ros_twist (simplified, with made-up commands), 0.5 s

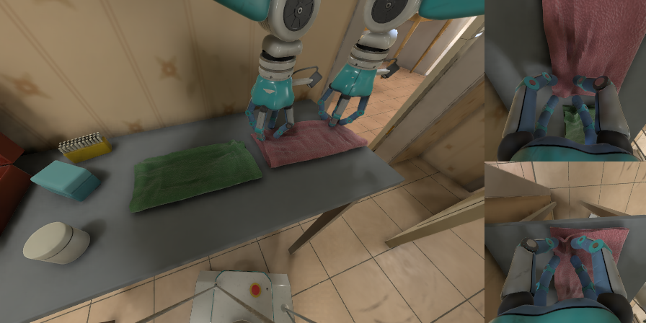R 515 -222 829, 0 1 -100, -89 46 0, 30, tips 0 -23 123, 21 0 123, 0 21 123, -21 0 123. L 459 -46 830, 0 0 -100, -46 -89 0, 36, tips 0 24 123, 24 0 123, 0 -25 123, -25 0 123. Base. Head 2 50. Camera 154 3 1077, 64 2 -77, 3 -100 0

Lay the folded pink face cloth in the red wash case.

right_twist: {linear: {x: -0.097, y: -0.035, z: 0.062}, angular: {x: 0.02, y: -0.06, z: 0.00}}
right_gripper: {position: 0.050}
right_thumb: {thumb_x: 0.000, thumb_y: -0.018, thumb_z: 0.001}
right_index: {index_x: 0.020, index_y: 0.000, index_z: -0.001}
right_middle: {middle_x: 0.000, middle_y: 0.019, middle_z: 0.001}
right_ring: {ring_x: -0.020, ring_y: 0.000, ring_z: -0.001}
left_twist: {linear: {x: -0.099, y: -0.024, z: 0.059}, angular: {x: 0.02, y: -0.07, z: -0.02}}
left_gripper: {position: 0.050}
left_thumb: {thumb_x: 0.000, thumb_y: 0.015, thumb_z: 0.000}
left_index: {index_x: 0.014, index_y: 0.000, index_z: -0.001}
left_middle: {middle_x: 0.000, middle_y: -0.011, middle_z: -0.001}
left_ring: {ring_x: -0.012, ring_y: 0.000, ring_z: 0.000}
cmd_vel: {linear: {x: 0.000, y: 0.000}, angular: {z: 0.000}}
head: {pan: 0.00, tilt: 0.00}
